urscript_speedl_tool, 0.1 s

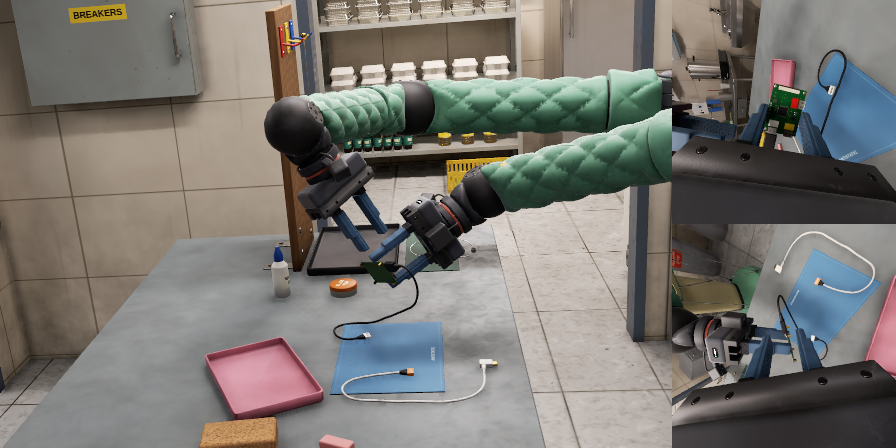R 18 417 1225, 48 88 2, -72 41 -57, 33. L 41 490 1266, -84 49 -24, 49 87 4, 44. Camera 618, -3 31 95, 100 8 0

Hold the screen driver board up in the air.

speedl(in_tool([0.003, 0.003, 0.065, 0.00, 0.00, 0.00]), a=5) # right
rq_move(179) # right
speedl(in_tool([0.002, -0.002, 0.002, 0.00, 0.00, 0.00]), a=5) # left
rq_move(185) # left
